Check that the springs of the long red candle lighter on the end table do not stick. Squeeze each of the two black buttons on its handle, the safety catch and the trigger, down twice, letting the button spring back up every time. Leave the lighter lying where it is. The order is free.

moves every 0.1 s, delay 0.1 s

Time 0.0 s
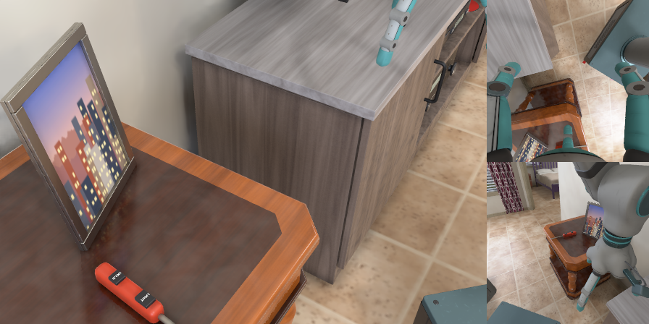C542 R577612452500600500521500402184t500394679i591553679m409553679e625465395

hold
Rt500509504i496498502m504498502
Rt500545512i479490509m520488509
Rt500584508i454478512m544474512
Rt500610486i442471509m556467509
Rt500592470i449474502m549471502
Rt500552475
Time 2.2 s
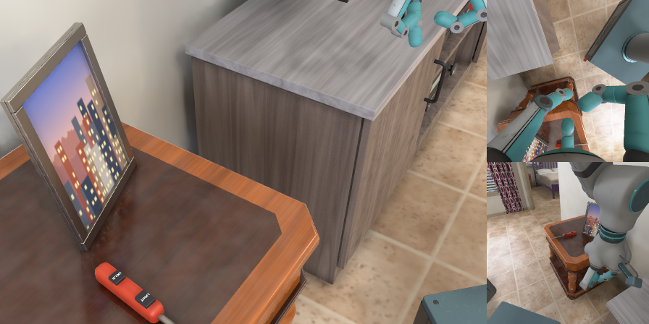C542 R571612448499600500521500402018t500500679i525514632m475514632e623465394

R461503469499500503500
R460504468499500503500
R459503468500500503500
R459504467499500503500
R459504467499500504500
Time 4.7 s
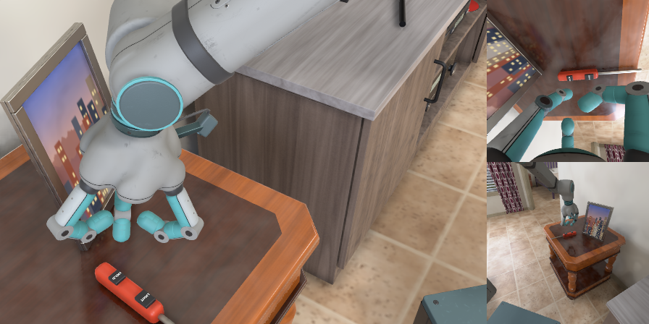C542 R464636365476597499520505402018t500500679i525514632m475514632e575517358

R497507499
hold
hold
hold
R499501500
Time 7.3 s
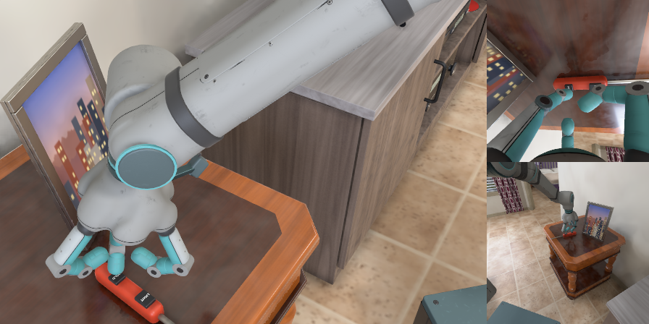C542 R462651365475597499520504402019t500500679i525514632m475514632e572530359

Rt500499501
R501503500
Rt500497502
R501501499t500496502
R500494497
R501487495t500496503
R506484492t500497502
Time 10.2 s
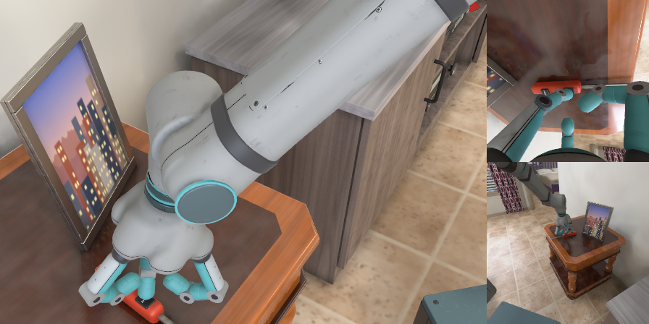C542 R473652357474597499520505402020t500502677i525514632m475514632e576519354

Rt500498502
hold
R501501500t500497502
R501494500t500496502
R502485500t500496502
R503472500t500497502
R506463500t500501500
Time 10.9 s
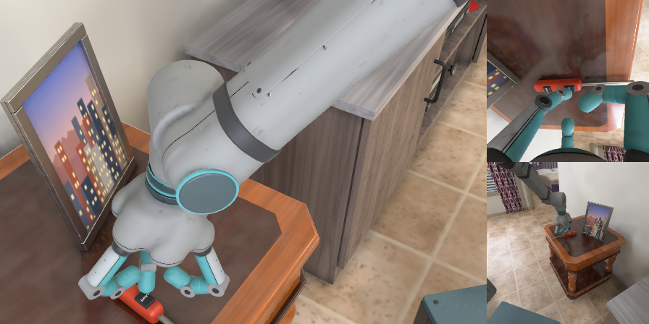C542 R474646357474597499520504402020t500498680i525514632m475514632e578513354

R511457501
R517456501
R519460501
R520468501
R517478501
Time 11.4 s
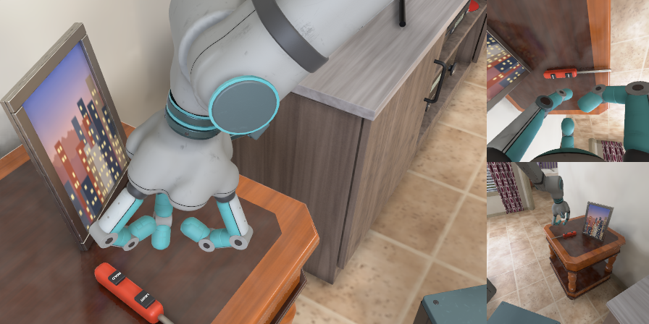C542 R482624357473596499520505402018t500500679i525514632m475514632e588493356

R511486500
R506494500
hold
hold
hold
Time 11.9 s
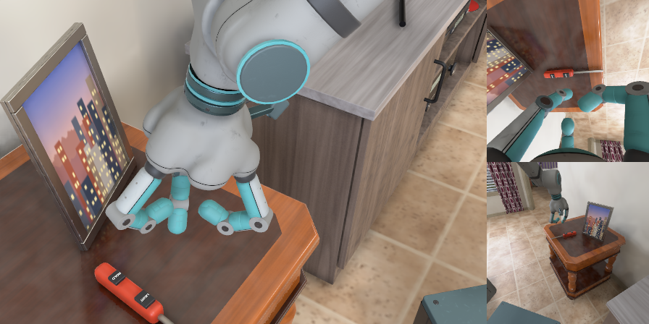C542 R485620357474597499520505402018t500500679i525514632m475514632e590489356

hold
hold
hold
hold
hold
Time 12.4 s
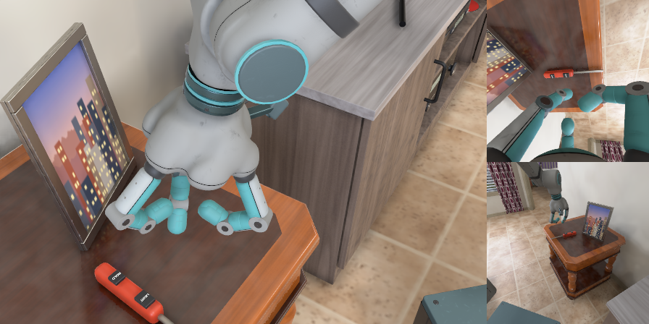C542 R485620357474597499520504402018t500500679i525514632m475514632e590489356

hold
hold
hold
hold
hold
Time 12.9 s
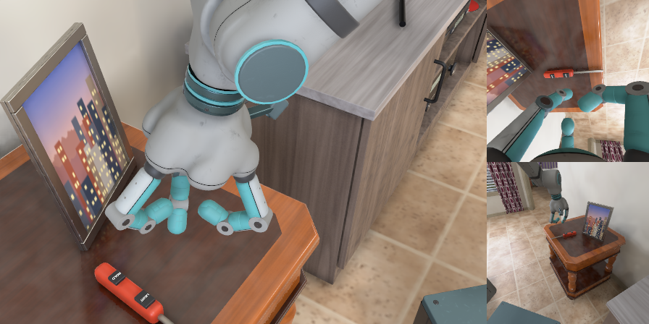C542 R485620357474597499520504402018t500500679i525514632m475514632e590489356

done
